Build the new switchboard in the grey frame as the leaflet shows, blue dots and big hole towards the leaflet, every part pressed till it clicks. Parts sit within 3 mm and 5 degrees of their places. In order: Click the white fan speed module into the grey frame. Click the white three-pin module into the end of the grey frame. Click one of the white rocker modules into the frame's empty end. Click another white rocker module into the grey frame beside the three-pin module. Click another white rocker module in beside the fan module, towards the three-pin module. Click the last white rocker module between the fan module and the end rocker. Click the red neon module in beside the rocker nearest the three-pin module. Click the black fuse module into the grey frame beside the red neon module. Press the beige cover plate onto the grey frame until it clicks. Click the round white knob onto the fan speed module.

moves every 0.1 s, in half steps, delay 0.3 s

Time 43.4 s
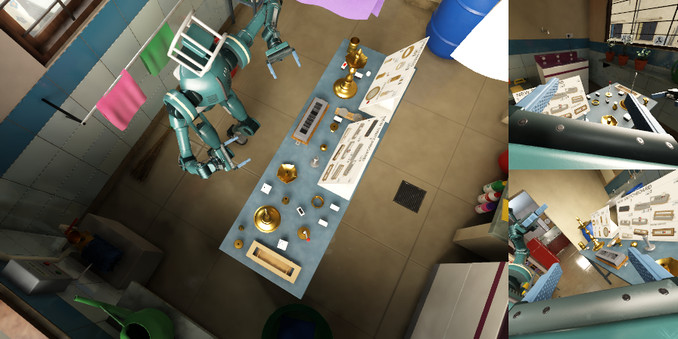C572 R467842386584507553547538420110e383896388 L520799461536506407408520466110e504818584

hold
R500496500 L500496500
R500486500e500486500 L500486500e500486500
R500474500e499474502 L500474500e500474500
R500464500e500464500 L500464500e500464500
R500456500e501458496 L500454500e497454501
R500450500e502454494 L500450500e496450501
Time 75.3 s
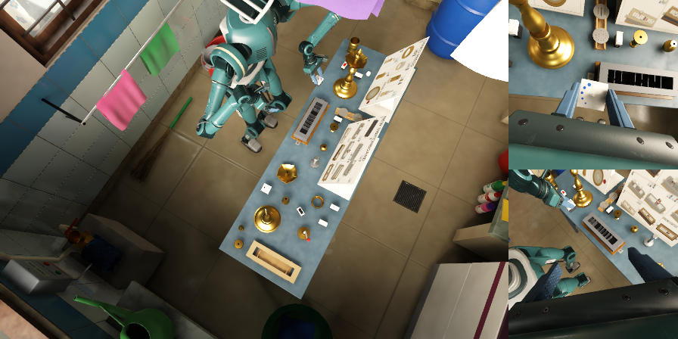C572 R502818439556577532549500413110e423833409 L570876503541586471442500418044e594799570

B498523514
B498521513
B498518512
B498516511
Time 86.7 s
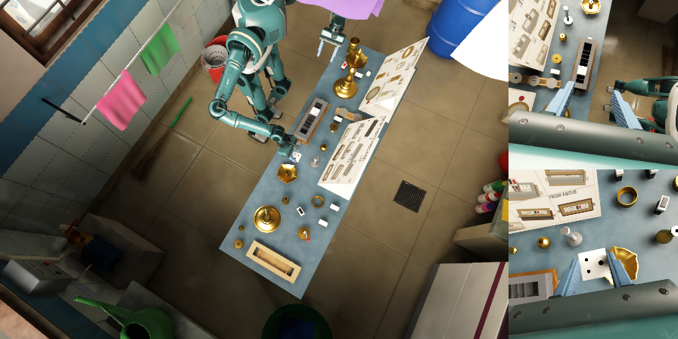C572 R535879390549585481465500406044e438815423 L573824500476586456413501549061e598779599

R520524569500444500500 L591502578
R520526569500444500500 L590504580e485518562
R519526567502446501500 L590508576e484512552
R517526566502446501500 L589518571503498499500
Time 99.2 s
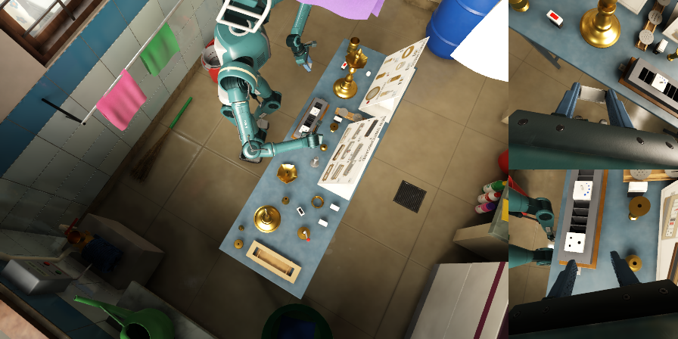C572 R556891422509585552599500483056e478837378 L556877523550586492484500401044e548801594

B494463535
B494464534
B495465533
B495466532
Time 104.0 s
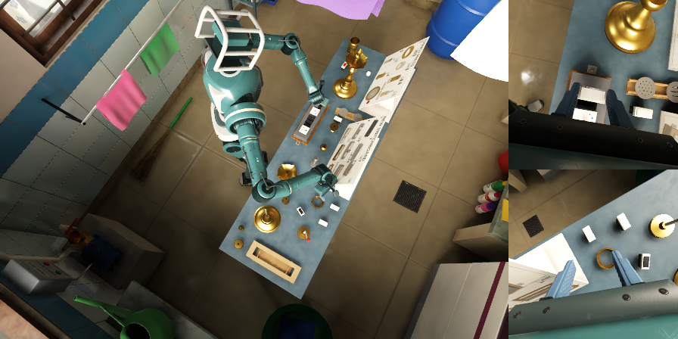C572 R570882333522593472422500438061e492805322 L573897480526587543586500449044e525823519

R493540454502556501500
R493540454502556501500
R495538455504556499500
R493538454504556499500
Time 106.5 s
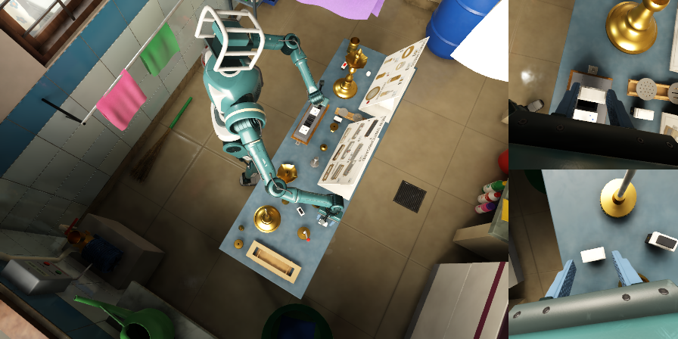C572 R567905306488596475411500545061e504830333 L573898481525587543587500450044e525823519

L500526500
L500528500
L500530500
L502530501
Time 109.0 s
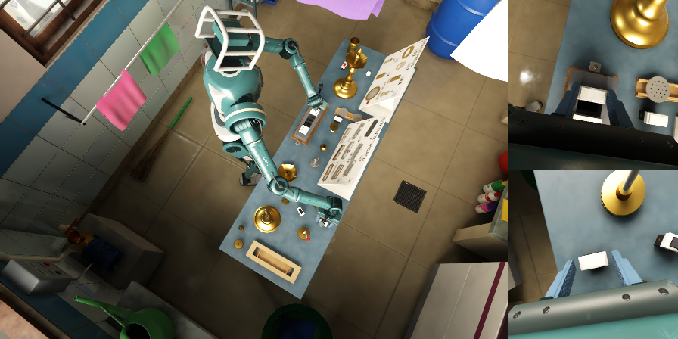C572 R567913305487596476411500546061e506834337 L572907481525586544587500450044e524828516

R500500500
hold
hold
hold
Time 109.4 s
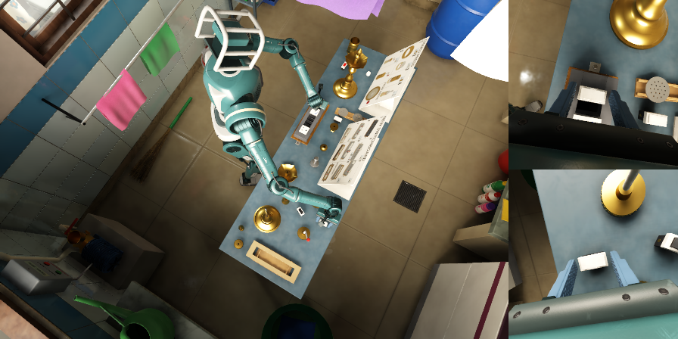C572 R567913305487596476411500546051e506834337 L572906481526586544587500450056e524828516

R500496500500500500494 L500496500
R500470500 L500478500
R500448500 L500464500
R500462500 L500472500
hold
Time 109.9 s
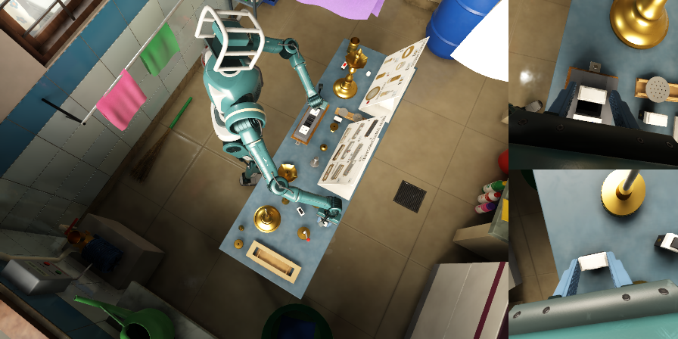C572 R567912305487596476411500546044e505832335 L572906481525586544587500450056e524827517

R500500500 L500500500
hold
hold
hold
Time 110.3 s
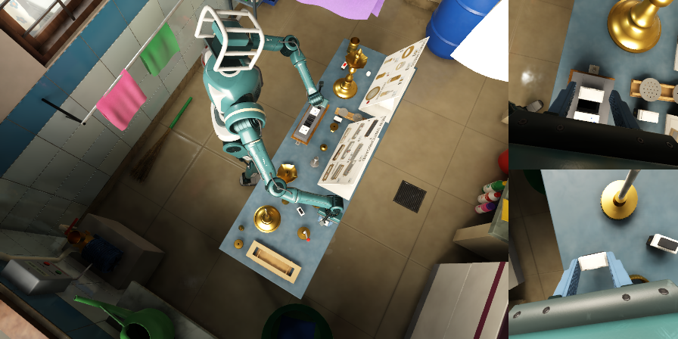C572 R567906305487596476411500546044e504830333 L572901481525586544587500450056e525825518

hold
R500472506500484500500 L490496526500506500500
R501442517500466500500 L478492556500512500500
R500428540500454500500 L470490577501518498500
R498428560500448500500 L465490586503522499500e480470598
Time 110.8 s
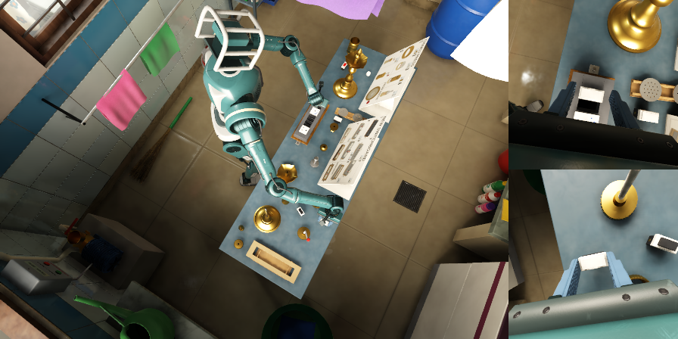C572 R567906305487596476411500546044e504830333 L572901481525586544587500450056e525825518

R496438574502446501500 L465490587502522501500e472468596
R495448584502446501500 L464488589500520500500e465466594
R495456591502446501500 L464488589501520498500
R494458594502444501500 L464488589503522499500
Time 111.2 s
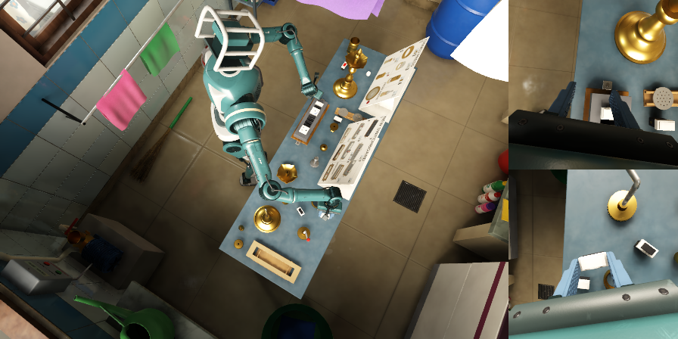C572 R567891313496596472401500515044e496818326 L566899497532586541579499439056e521820537

R494460594502444501500 L465490587502522501500
R494460592500446500500 L465490586500520500500
R494460592500446500500 L472490571501516498500e442474559
R494462592502446501500 L480494552503512499500
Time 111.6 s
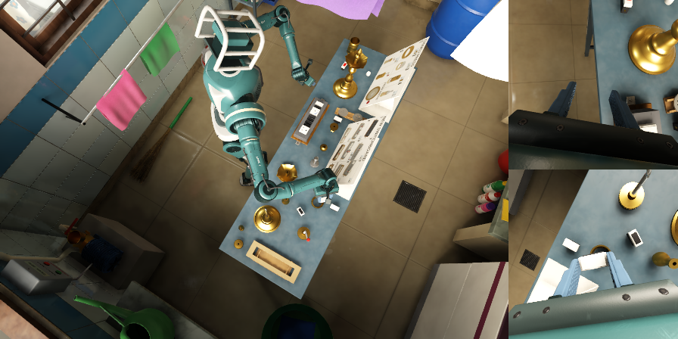C572 R565880335509596474405500468044e492806323 L557896519540585535566499425056e508812562

R496466595502446501500 L489496528502506501500
R495472597502446501500
R495480599500446500500
R492490600500446500500 L500500500500500500500
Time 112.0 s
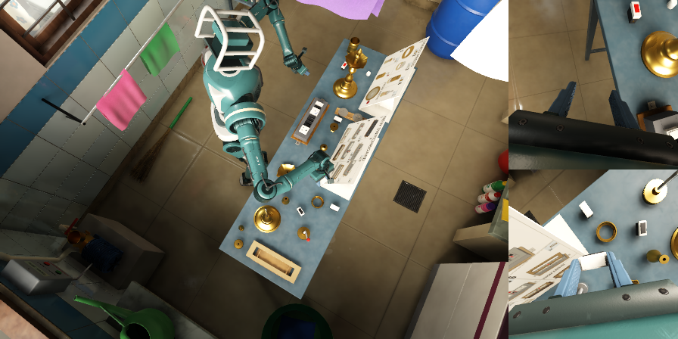C572 R563872353518596479423500436044e493805323 L552894532544584531558499418056e498808572

R491500604500444500500 L500500500
R491510604502446501500
R490520601501446503500
R491526598500446500500
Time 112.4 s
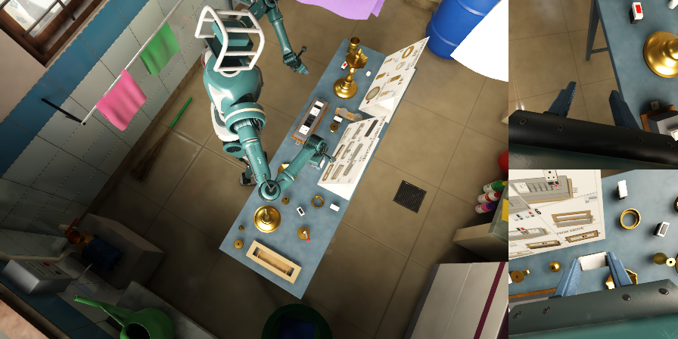C572 R561867378526596489462500408044e500819328 L551894533544584531557500418056e497808573

R491530598500446500500
R488532599502446501500
R489534597502446501500
R489536597500446500500
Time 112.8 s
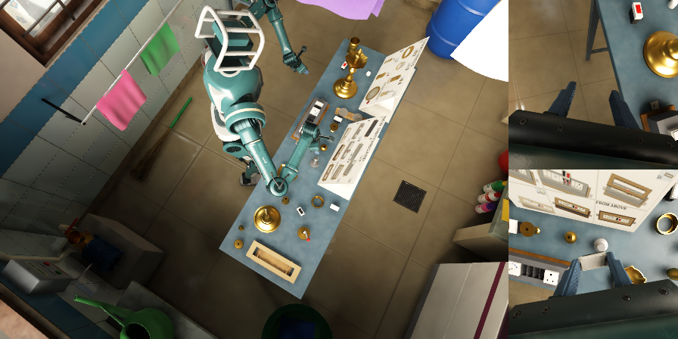C572 R559871398528596499498500400044e506830334 L551894533544584531557500418056e497808572

R489536597500446500500
R487536595502446501500
R488542593503444499500
R489550584502446501500
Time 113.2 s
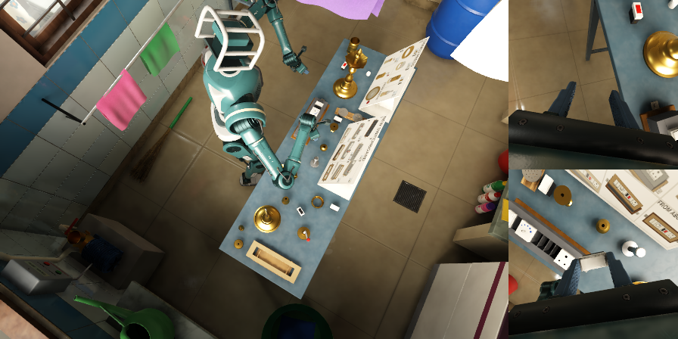C572 R556878420525596510539499408044e514840346 L551894533544584531557500418056e497808572

R490554566502452501500
R492554546500460500500
R495542524501474498500
R498524508502486501500
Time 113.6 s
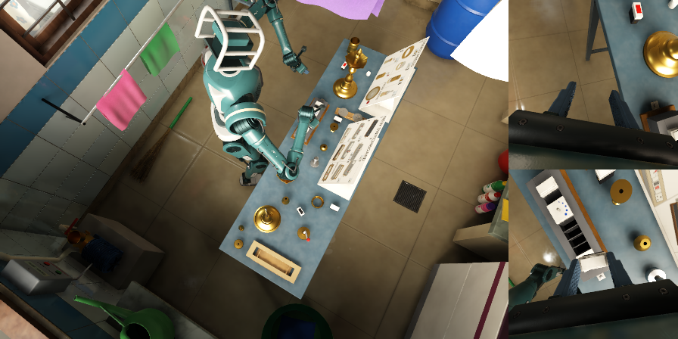C572 R554888440519596520573500432044e519847359 L551894533544584531557500418056e497808572

R498510499502494501500
hold
hold
R500500500
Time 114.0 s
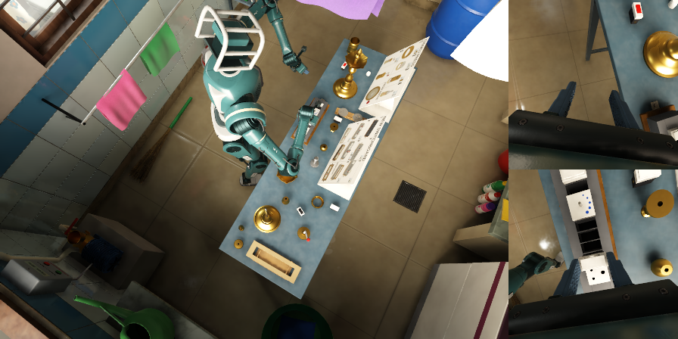C572 R553897446514596524587500450044e520849362 L551894533544584531557500418056e497808572

hold
R499504502
R497506501
R497508501
R498510499
R500516500
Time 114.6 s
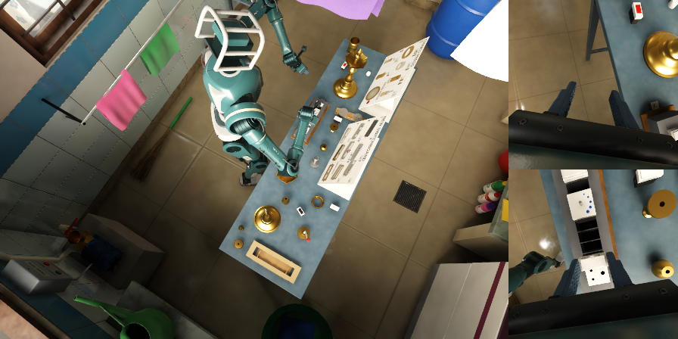C572 R552898446514596524587500450044e520850362 L551894533544584531557500418056e497808572

R500522500
R500526500
R500528500
R500528500
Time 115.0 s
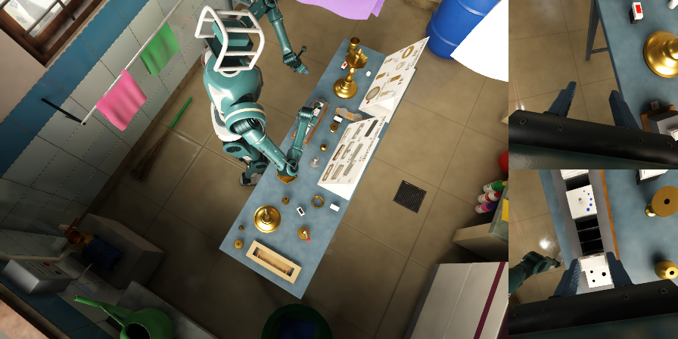C572 R552901447514596524587500450044e518851362 L551894533544584531557500418056e497808572

R500530500
R500528500
R500524500
R500522500
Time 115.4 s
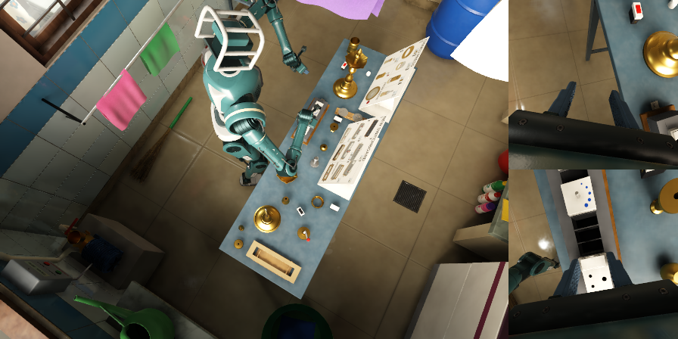C572 R552905446514596524587500450044e517852363 L551894533544584531557500418056e497808572

R500520500
R500510500
R500498500
R500496500
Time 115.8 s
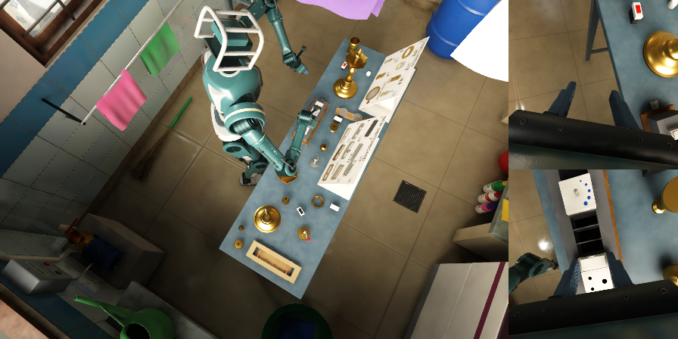C572 R552907446515596525587500450044e517852363 L551894533544584531557500418056e497808572

hold
hold
hold
R500496500497500501512
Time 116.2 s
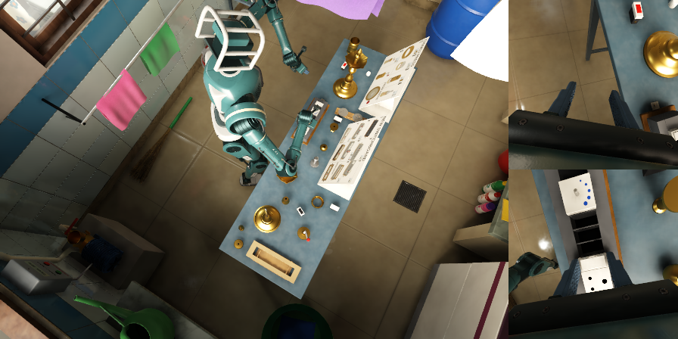C572 R552907447514596524587500450044e517852363 L551894533544584531557500418056e497808573

hold
R498498499500500500500
hold
R500498500
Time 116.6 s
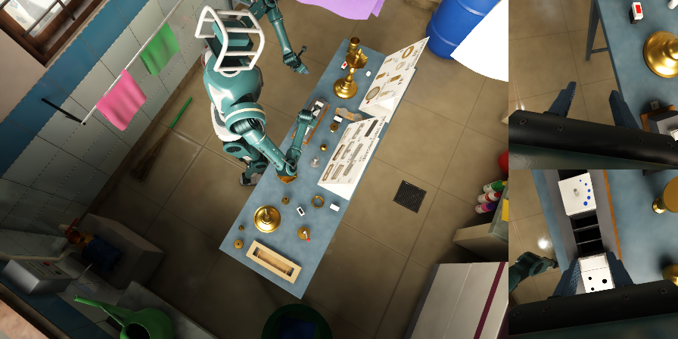C572 R552907447514596523587500450055e518852363 L551894533544584531557500418056e497808572

R502478501
R500454500
R488424498
R474396496500500500505
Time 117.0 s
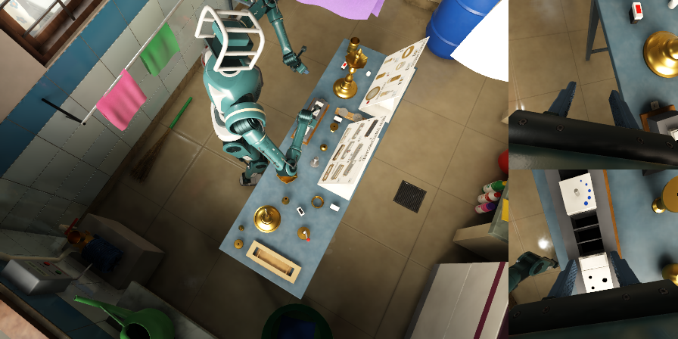C572 R552904447514596524587500450056e518852363 L551894533544584531557500418056e497808572

R470384495
R470384495
R470384495
R470382495e542458513
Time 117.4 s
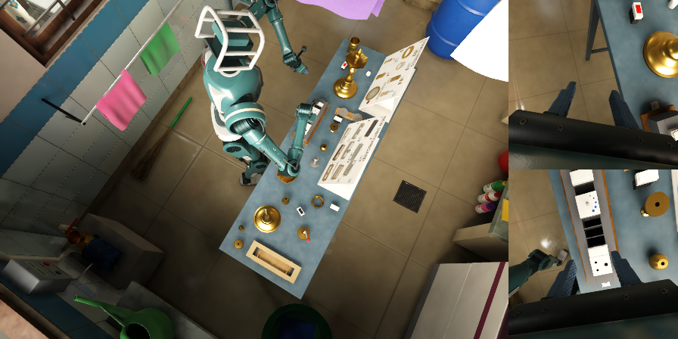C572 R548887446515596524587499450061e521848361 L551894533544584531557500418056e497808572

R470384497e555430506
R470382495e561396498
R472382489499498502500e554374489
R475384478e534370479
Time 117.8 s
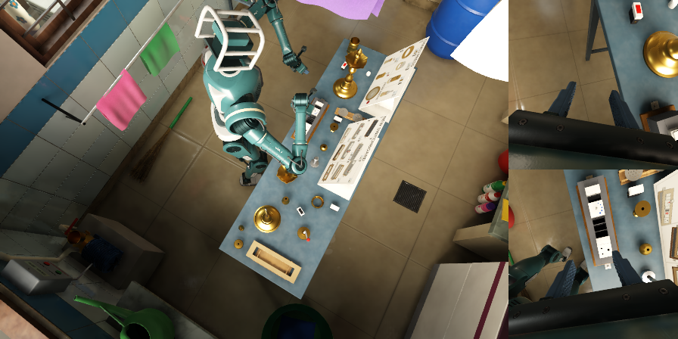C572 R542861445515596524587499450061e528840362 L551894533544584531557500418056e497808572

R483398453e500400452 L500500500
R495416427e466426427
R509444404e431446399
R520468389
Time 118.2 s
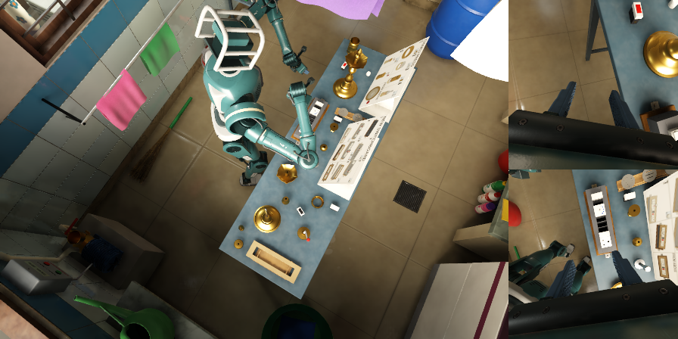C572 R536833439515596524587499451061e538810357 L551894533544584531557500418056e497808572

R526486382
R530496384
R530500384
R530500382500500500500
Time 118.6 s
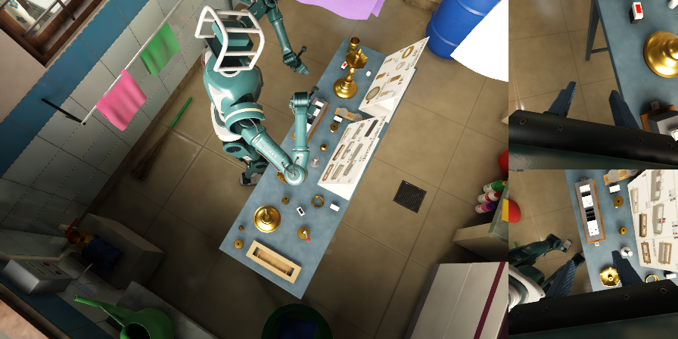C572 R539825418514596524587500451061e525803340 L551894533544584531557500418056e497808572

R530500382
R530500384
R530500382
R530500384
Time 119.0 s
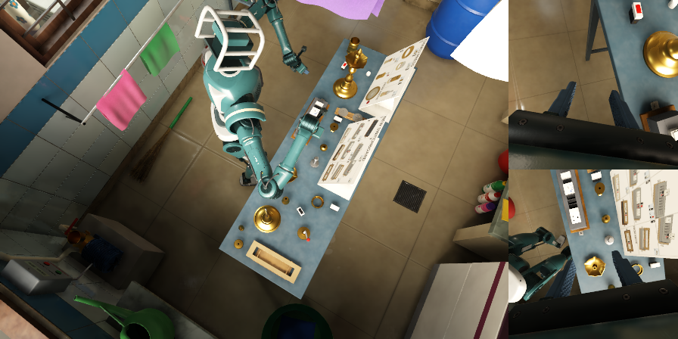C572 R546825393514596524587500451061e498799324 L551894533544584531557500418056e497808573

R530502384
R530500382498498499500
R530502384
R532506384
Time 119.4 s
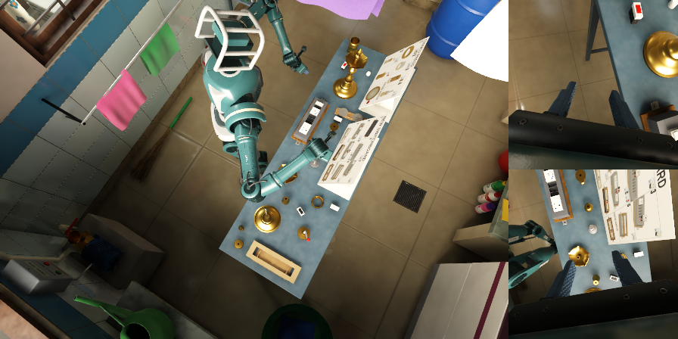C572 R553825363514596525587500451061e480792320 L551894533544584531557500418056e497808573

R534520389
R538540399
R539568420
R540594445
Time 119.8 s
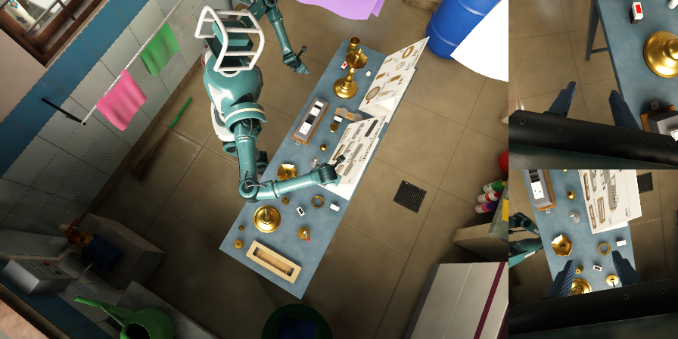C572 R560826338513596525587500451061e480792320 L551894533544584531557500418056e497808572

R537610474
R535618496
R532618506
R531620508
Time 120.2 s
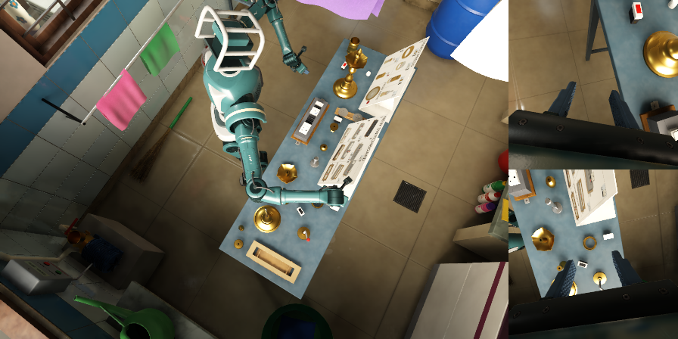C572 R568842325513596524587500451061e485795321 L551894533544584531557500418056e497808572

R531620509
R531622509
R531620508e554548523
R529616507
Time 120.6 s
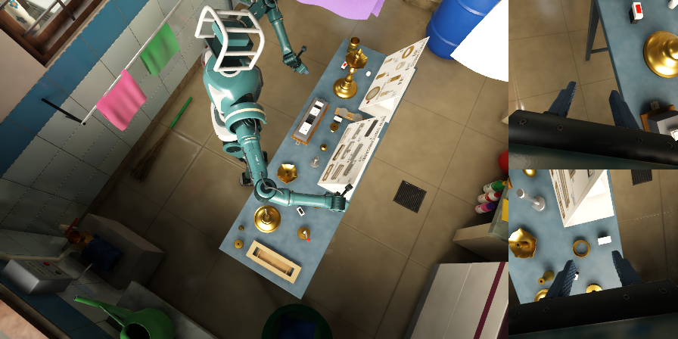C572 R575868325513596524587500451061e493801322 L551894533544584531557500418056e497808572

R527602508
R520586508500498500500
R515558507
R509534505
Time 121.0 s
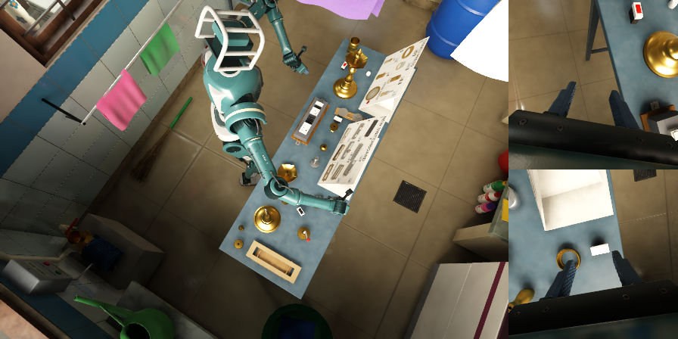C572 R581896326513596524587500451061e506815329 L551894533544584531557500418056e497808572

R504514501
hold
hold
R502510494
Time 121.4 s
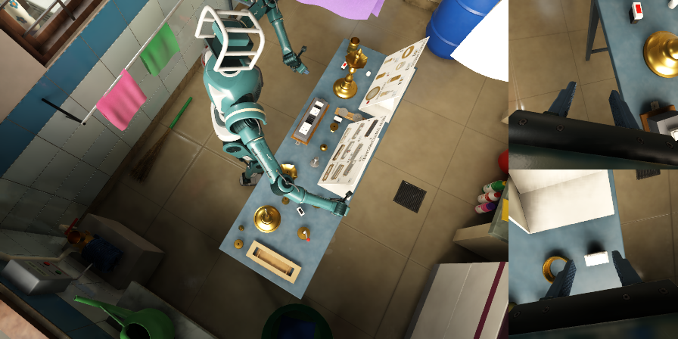C572 R584905327513596525588500452061e511820333 L551894533544584531557500418056e497808572

R501524490498502499500
R500532494
R501532498
R500526500
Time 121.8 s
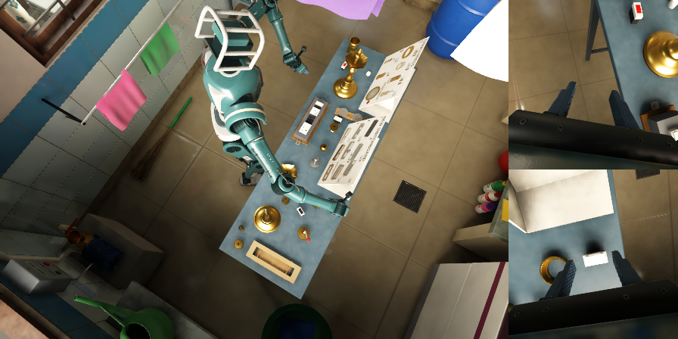C572 R584907326513596524588500452061e512822335 L551894533544584531557500418056e497808572

R500516500
R500508500
hold
hold
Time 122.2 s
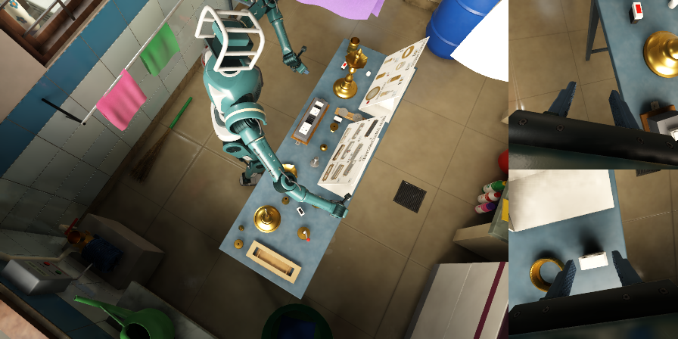C572 R584913326513596524587500452061e514825337 L551894533544584531557500418056e497808572

R500500500500500500479
hold
hold
hold
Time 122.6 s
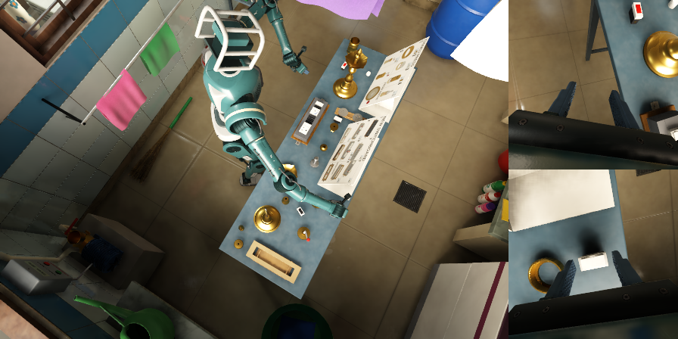C572 R584913326514596524587500451059e514826338 L551894533544584531557500418056e497808572

hold
hold
R500494500500500500494
R500470500
R500450500
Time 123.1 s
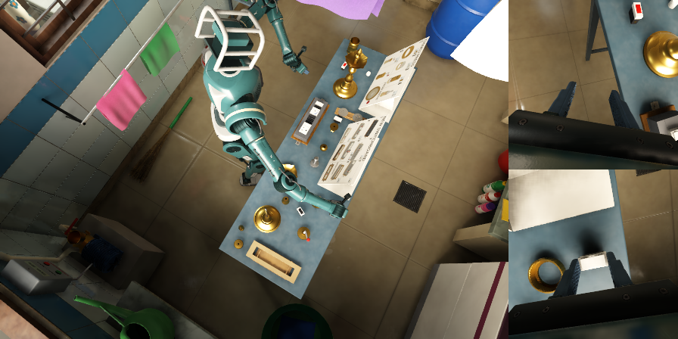C572 R584913326514596524587500451044e514826338 L551894533544584531557500418056e497808572

R500462500
hold
hold
hold
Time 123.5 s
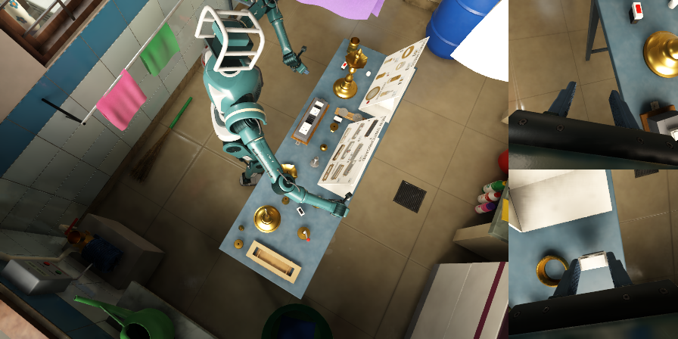C572 R584906326514596523587499451044e511821334 L551894533544584531557500418056e497808572

R486468498
R470432495
R457410491
R452400493
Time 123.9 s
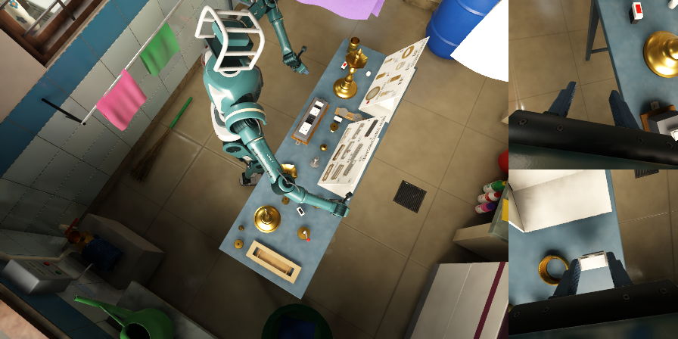C572 R583903326513596524587500452044e510819332 L551894533544585531557500418056e497808572

R449394501502500501500
R448396513
R448408540
R451426569
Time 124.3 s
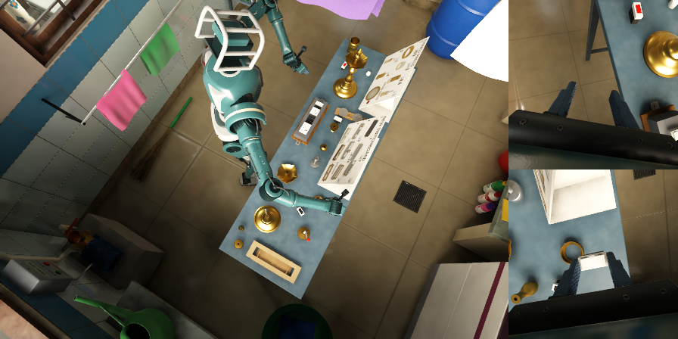C572 R573882325514596523587499451044e495804323 L551894533544584531557500418056e497808572

R461454591
R471476608
R477492614
R480498617
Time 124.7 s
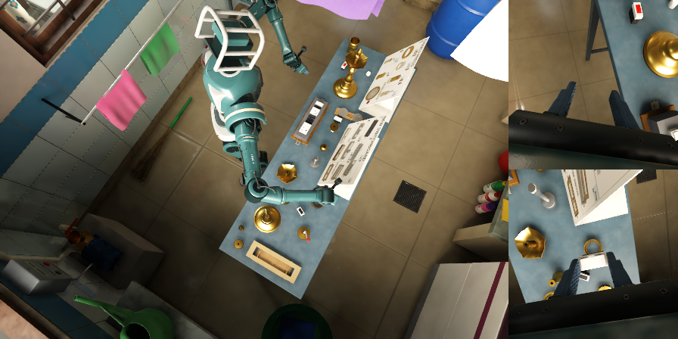C572 R563867335514596523587499451044e484794321 L551894533544584531557500418056e497808572

R482500618502502501500
R483500616
R482500614
R481500616
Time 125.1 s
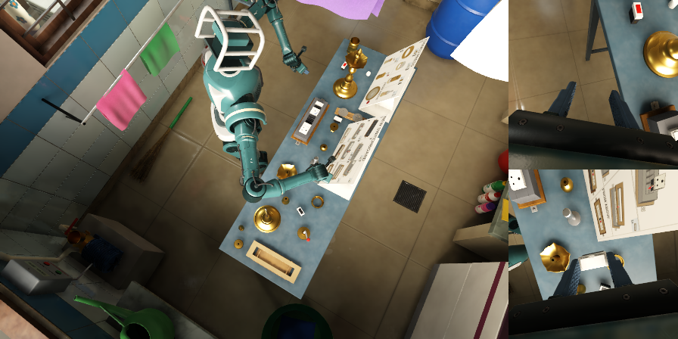C572 R557865364514596524587500451044e483793321 L551894533544584531557500418056e497808572

R481500616
R483500614
R482500618e580558533
R481500616
